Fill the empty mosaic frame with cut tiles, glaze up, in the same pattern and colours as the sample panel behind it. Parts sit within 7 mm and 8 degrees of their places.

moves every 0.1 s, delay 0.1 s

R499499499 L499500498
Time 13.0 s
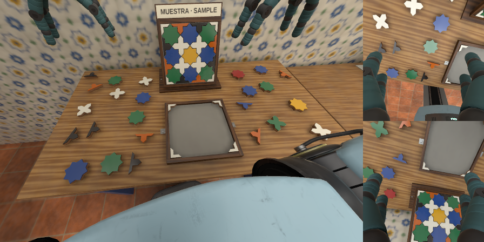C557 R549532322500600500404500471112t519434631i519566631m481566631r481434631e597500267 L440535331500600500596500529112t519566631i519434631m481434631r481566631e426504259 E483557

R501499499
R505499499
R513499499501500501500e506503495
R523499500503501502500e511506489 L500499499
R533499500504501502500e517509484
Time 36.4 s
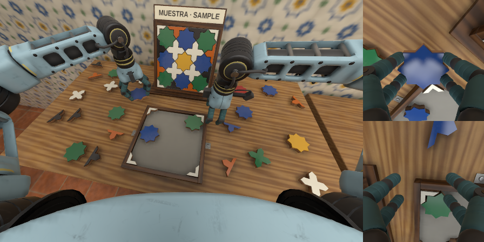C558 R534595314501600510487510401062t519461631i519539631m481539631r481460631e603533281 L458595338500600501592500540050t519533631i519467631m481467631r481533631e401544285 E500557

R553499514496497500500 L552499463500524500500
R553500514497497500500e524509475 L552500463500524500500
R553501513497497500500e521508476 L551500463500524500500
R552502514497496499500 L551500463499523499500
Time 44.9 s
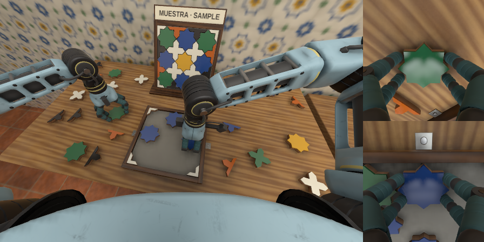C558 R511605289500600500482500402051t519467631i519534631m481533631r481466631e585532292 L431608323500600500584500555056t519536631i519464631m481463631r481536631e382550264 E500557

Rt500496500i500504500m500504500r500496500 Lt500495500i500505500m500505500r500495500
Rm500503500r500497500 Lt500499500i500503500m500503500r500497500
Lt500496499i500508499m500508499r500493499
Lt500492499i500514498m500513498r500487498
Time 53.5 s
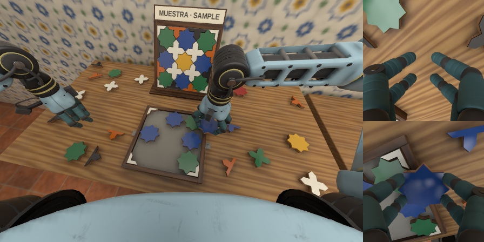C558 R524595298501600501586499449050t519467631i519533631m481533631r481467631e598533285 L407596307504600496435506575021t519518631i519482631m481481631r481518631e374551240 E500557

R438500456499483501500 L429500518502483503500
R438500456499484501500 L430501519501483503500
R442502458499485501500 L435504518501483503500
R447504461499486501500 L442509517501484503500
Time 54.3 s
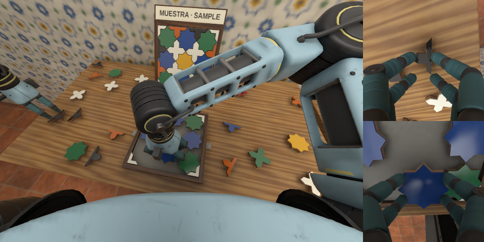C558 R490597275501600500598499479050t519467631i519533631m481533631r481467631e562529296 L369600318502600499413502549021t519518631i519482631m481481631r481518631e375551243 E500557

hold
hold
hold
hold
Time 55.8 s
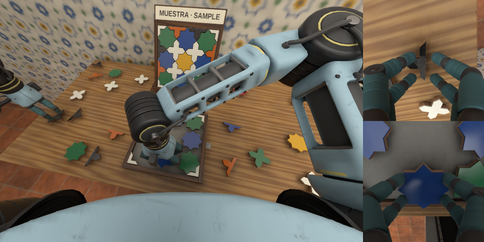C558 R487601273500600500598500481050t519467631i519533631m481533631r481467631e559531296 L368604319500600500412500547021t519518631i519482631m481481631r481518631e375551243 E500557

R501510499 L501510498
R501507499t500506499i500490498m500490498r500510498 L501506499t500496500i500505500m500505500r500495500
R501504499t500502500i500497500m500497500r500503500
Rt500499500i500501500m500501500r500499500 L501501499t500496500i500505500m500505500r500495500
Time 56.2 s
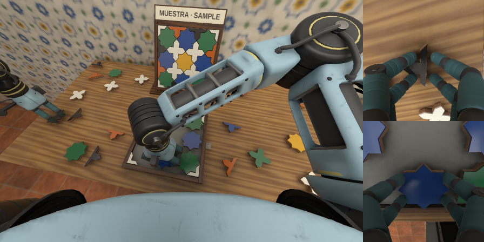C558 R487604273500600500598500481050t519467631i519534631m481534631r481467631e558532297 L368608319500600500412500547016t519516631i519484631m481484631r481516631e375552242 E500557

Rt500497500i500503500m500503500r500497500 Lt500496500i500505500m500505500r500495500
Rt500496500i500504500m500504500r500496500 Lt500496500i500505500m500505500r500495500
Ri500503500m500503500 Lt500496500i500505500m500505500r500495500
Lt500499500i500502499m500502499r500498499
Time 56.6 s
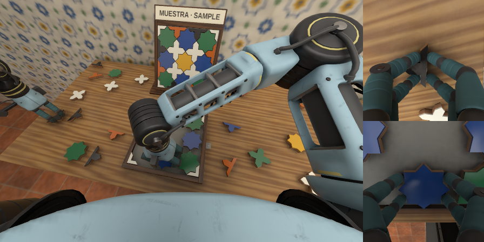C558 R487605274500600500598500481057t519464631i519537631m481537631r481464631e558532297 L368608319500600500412500547008t519512631i519488631m481488632r481512631e375552242 E500557

Lt500497498i500507497m500507497r500493497
Lt500493496i500511494m500512494r500488494
Lt500492496i500513494m500514494r500487494
R501498499 L501497499t500493497i500512495m500513494
R501492499 L501491499
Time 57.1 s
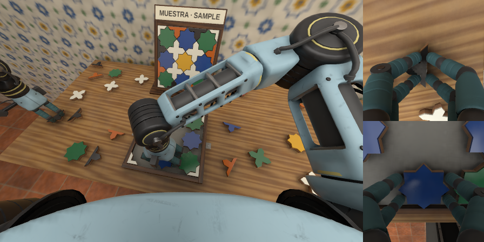C558 R487605274500600500598500481059t519463631i519538631m481538631r481463631e558532297 L368608319500600500412500547005t519511630i519490631m481489631r481510631e375552242 E500557

R503484500t500506500i500494500m500494500r500506500 L502483498500501500500
R514477504500498500500t500512500i500488500m500488500r500512500 L510473496500508500500
R527475510500497500500t500512500i500488500m500488500r500512500 L522467493500517500500
R545480518500496500500t500512500i500488500m500488500r500512500 L539470489500526500500
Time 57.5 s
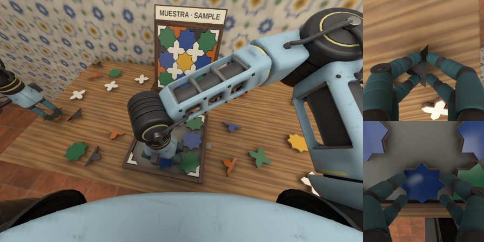C558 R489600274500600500598500482044t519471631i519531631m481531631r481470631e560531296 L369603318500600500414500551005t519511630i519490631m481489631r481510631e375551242 E500557

R557487524500496500500t500505500i500494500m500495500r500505500 L554478485500532500500
R565494527500495500500t500504499i500493498m500493498r500507498 L563488483500535500500
R568497528500495499500t500504500i500495500m500495500r500505500 L567494481500536500500
R569499528500495499500i500495500 L569498480500536500500
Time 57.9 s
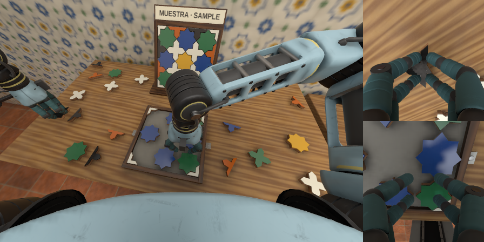C558 R506596282499600500599501487026t519479630i519522631m481522630r481479630e579531294 L385596314500600501436499577005t519511630i519490631m481489631r481510631e374551239 E500557

R569500528500495499500t500500501i500499500m500499500r500501500 L570499480499537499500
R570500528500495499500t500504499i500493498m500493498r500507498e565514459 L570500480499537499500
R570501529500494499500t500502499i500498499m500497499r500503499e559514455 L570500480499537499500
R570500529500494499500t500505498i500493498m500493498r500507498 L571500480499537499500
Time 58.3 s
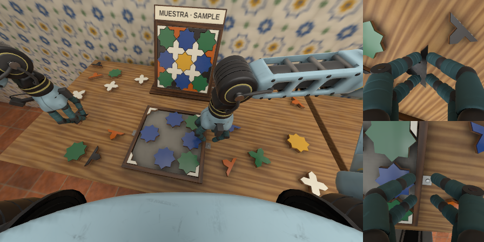C558 R528595291499600500600501493017t519483630i519516630m481517630r481484630e602536283 L407596308499600500471499596005t519511630i519490631m481489631r481510631e374551239 E500557

R570500529500494499500t500498501i500502501m500502501r500498501 L571499480500537499500
R571500529500495498500t500498501 L570499480500537499500e508494532
R571501529500495499500 L570500480500537499500e511490538
R570501529501495499500i500502501 L570500480499537499500
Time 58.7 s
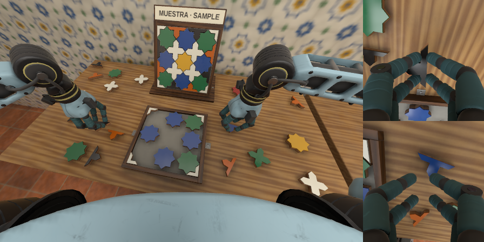C558 R550595301499600500600501499018t519483631i519517630m481517630r481484630e617541268 L429596302499600501511499599005t519511630i519490631m481489631r481510631e375550247 E500557

R570501529501495499500 L570500480499537499500
R570500529501495499500 L570500479499537499500
R570500529500495498500 L570500479500537499500
R570500529500495498500 L570500479500537499500
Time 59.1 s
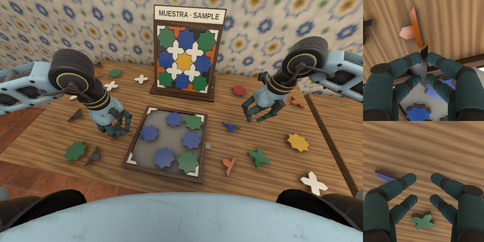C558 R572595311499600500600501505019t519482631i519518631m481518631r481483631e624545256 L451596296499600500550500587005t519511630i519490631m481489631r481510631e381546262 E500557

R570500529500495498500 L569500480500537499500
R570500529500495499500 L570500480499537499500e555490556
R570500529501494499500 L570500480499537499500e561491552
R570500529501494499500 L570500479499537499500e565490546
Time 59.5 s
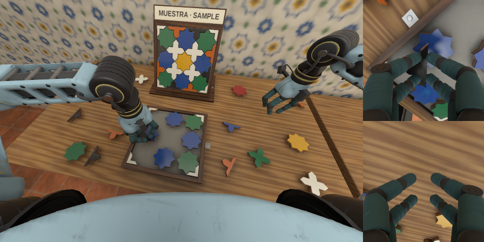C558 R594595320499600499599501510019t519482631i519518631m481518631r481483631e626548251 L473595290499600500580501560005t519511630i519490631m481489631r481510631e395543280 E500557

R570500529501495499500 L570500479500537499500e570494540
R569500529501495499500 L570500479500537499500e573495533
R568500528501495499500 L569500480500537499500
R564504526501495498500e490493525 L565502481499535498500
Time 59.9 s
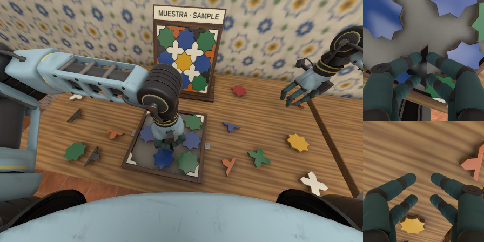C558 R616596329499600500599502516019t519482631i519518631m481518631r481483631e625547253 L495596284499600501597501523005t519511630i519490631m481489631r481510631e417540294 E500557

R557509524501495498500e488494526 L559504482499532498500
R543514518501496498500e489497523 L547507485500526498500
R529516512501497498500e492502518 L535509488500520499500
R516513507 L521508492500513499500
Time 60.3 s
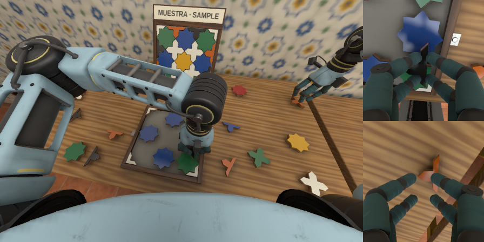C558 R633599336499600499598502521019t519482631i519518631m481518631r481483631e621546260 L512597279499600500599501490005t519511630i519490631m481489631r481510631e437540299 E500557

hold
L503502498
hold
hold
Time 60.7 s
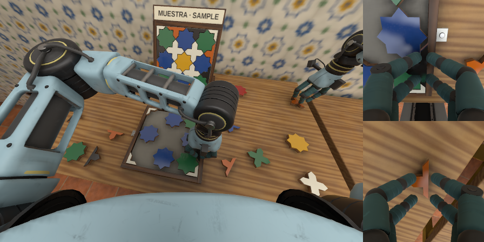C558 R636602338500600500597500522019t519482631i519518631m481518631r481483631e620547262 L516599278499600500598501481005t519511630i519490631m481489631r481510631e443542299 E500557

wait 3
R498498498 L498500499
R497498498
L498500499
hold
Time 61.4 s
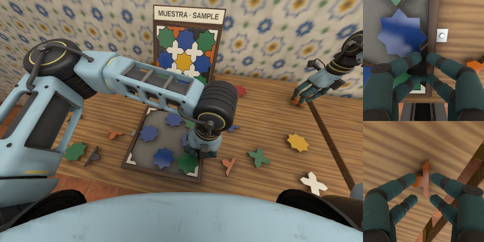C558 R636602338500600500598500522019t519482631i519518631m481518631r481483631e621547262 L516599278500600500598500481005t519511630i519490631m481489631r481510631e443542299 E500557

hold
R501505500 L499503500500499500500
R502511501500499500500 L500506500
R502514501 L501508500500498500500
R502513500 L501507500t500494498r500487494
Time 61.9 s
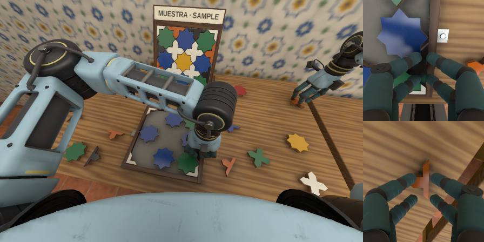C558 R636603338500600500597500522019t519482631i519518631m481518631r481483631e620547263 L516600278500600500598500482005t519511630i519490631m481489631r481510631e443542299 E500557

R501510499 L500505499
R500506499 L499504499
R499503499 L499502499
hold
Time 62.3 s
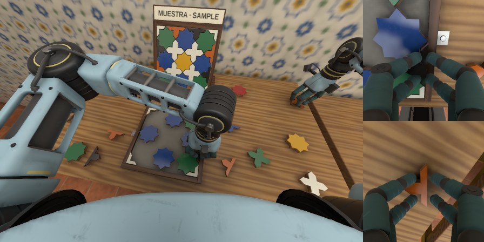C558 R637607338500600500597500523019t519482631i519518631m481518631r481483631e620548263 L516602278500600500599500483005t519512630i519490631m481489631r481510631e443543299 E500557

hold
Rt500504500i500495500m500496500r500504500 Lt500495499i500508497m500510496r500490496
Lt500498500i500503499m500503499r500497499
Rt500504500i500495500m500496500r500504500 Lt500501500i500499500m500499500r500501500
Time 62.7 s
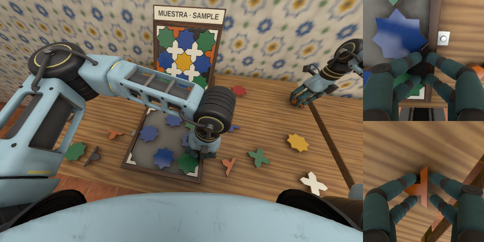C558 R637608338500600500597500523018t519483631i519517631m481517631r481483631e620549263 L517602278500600500599500483006t519512630i519490631m481489631r481510631e443543299 E500557

Rt500504500i500495500m500496500r500504500 Lt500503500i500497500m500497500r500503500
Rt500504500i500495500m500496500r500504500 Lt500503500i500497500m500497500r500503500
Rt500504500i500495500m500496500r500504500
Rt500499500i500500499m500501500r500502500 Li500497500m500498500r500503500
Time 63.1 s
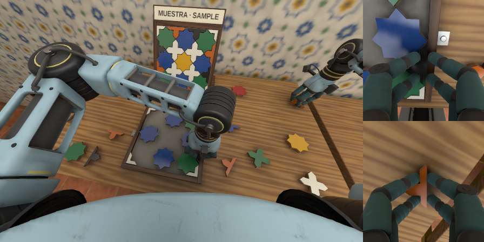C558 R637608338500600500597500523007t519488631i519512631m481512631r481488631e620549263 L517602278500600500599500483011t519514631i519487631m481486631r481513631e443543299 E500557

Rt500503498i500494497m500496498r500504498 Lt500501500m500498500
Rt500506497i500489495m500490496r500509496 Li500498500
Rt500509496i500486494m500487494r500512494 Lt500501500
R499497499t500508497m500488495r500511495 L499498499i500499500
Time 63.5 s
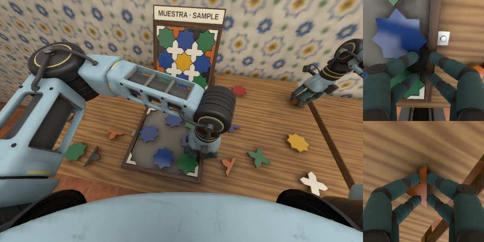C558 R637608338500600500597500523006t519489630i519511631m481512631r481489631e620549263 L517602278500600500599500483015t519516631i519484631m481484631r481516631e443543299 E500557

R499491499 L499492499
R498483498 L496485500t500506500i500494500m500494500r500506500
R491473496 L483482504500498499500t500518500i500482500m500482500r500518500
R482468493500499500500 L467483510500497499500t500522500i500478500m500478500r500522500
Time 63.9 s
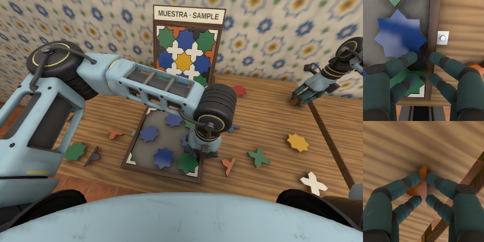C558 R636606338500600500597500523005t519489630i519510631m481511630r481490630e620548263 L516600278500600500599500483019t519518631i519483631m481483631r481517631e443542299 E500557

R467470488 L449488516500495500500
R455477484500498500500 L437494520500494500500
R446486480 L431498522500493501500
R442493478 L429499522500493501500
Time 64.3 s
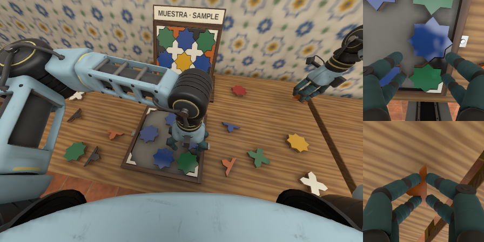C558 R628597336500600500597500524005t519489630i519510631m481511630r481490630e622546259 L503596283501600500599499488060t519539631i519462631m481462631r481538631e428541298 E500557

R440497477499498500500 L428500523500493501500
R439499477 L428500523500492501500r500501500
R439500478499498501500 L427500523500492501500
R439500478 L427500523500493501500
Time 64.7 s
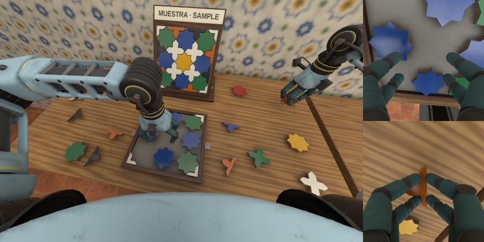C558 R610595329501600500597499526005t519489630i519510631m481511630r481490630e624547254 L481596291501600500600499496062t519539631i519461631m481461631r481539631e404544288 E500557

R439500477500498501500 L427500523500493501500
R439500477e497495506 L427500523500493501500
R439500477500498501500 L427500523500493501500
R439500478 L427500523500493501500
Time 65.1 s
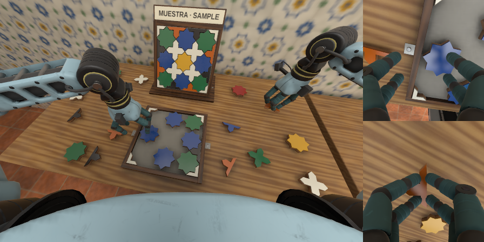C558 R591595323501600501596499528005t519489630i519510631m481511630r481490630e625547254 L459596299501600500600499504062t519539631i519461631m481461631r481539631e387547272 E500557

R439500478499498501500 L427500523500492501500
R439500478 L427500523501492502500
R440500477499498501500 L427500524501493502500
R440500477e484489527 L427500524501493501500
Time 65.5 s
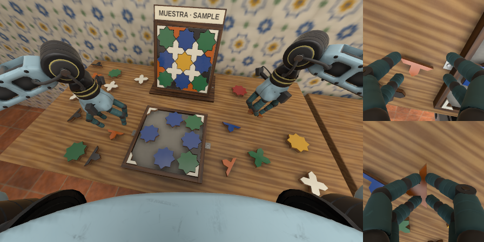C558 R572595316501600501595499530005t519489630i519510631m481511630r481490630e623545259 L436596307501600500599499512062t519539631i519461631m481461631r481539631e378550257 E500557

R440500477 L427500524500493501500
R440500478499498501500 L427500523500492501500
R439500478 L427500523500493501500
R440500478500498501500 L428500523500493501500
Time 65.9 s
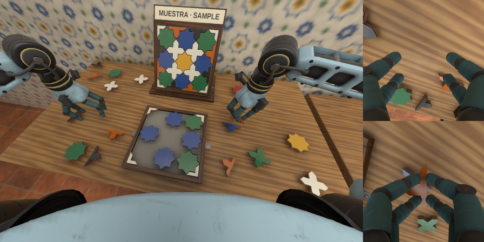C558 R553595309501600500595499531005t519489630i519510631m481511630r481490630e617541268 L413595315501600500598499520062t519539631i519461631m481461631r481539631e376551248 E500557

R443500478 L431500522501493501500
R448500480500498501500 L438500520501494501500
R458500483 L449500516501495502500
R468500487e475493519 L461499512500496502500e502496508
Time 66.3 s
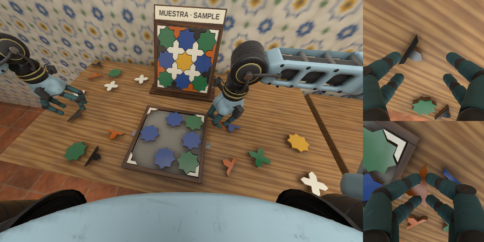C558 R535595303501600501594499533005t519489630i519510631m481511630r481490630e607538279 L391596322502600500596499528062t519539631i519461631m481461631r481539631e376551248 E500557

R480500492e484494511 L476499507
L488499504
hold
R500500498
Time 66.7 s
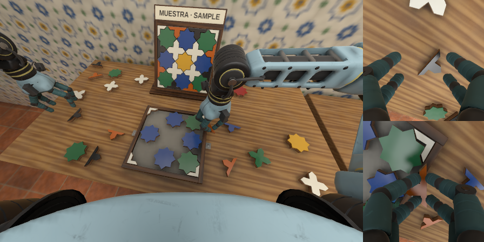C558 R526595300501600500594499534005t519489630i519510631m481511630r481490630e601536284 L381596325501600499595500531062t519539631i519461631m481461631r481539631e377550249 E500557

hold
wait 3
R502500500 L502498499
R503500500
hold
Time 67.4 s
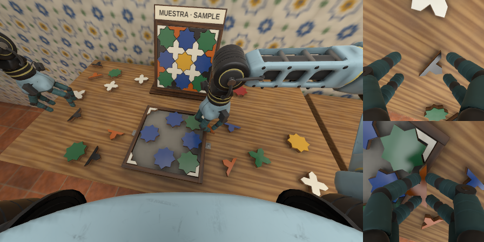C558 R526595300500600500594500534005t519489630i519510631m481511630r481490630e601536284 L381596325500600500595500531062t519539631i519461631m481461631r481539631e376550250 E500557

R502500499 L502499499
hold
hold
hold
B500502497
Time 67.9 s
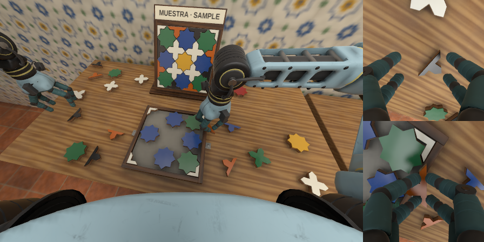C558 R527596300500600500594500534005t519489630i519510631m481511630r481490630e601536284 L381596325500600500595500531062t519539631i519461631m481461631r481539631e376550250 E500557

B502509487
B504519472
B506528458
B508536446
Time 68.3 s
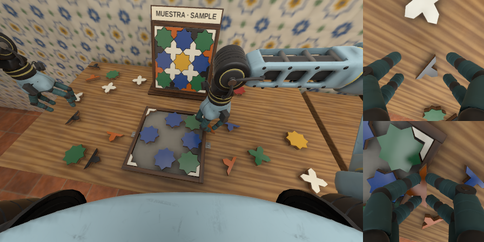C558 R526596300500600500594500534005t519489630i519510631m481511630r481490630e600536284 L381595326500600500595500531062t519539631i519461631m481461631r481539631e375550250 E500557

B510542437
B512546430
B513548427
B512548427
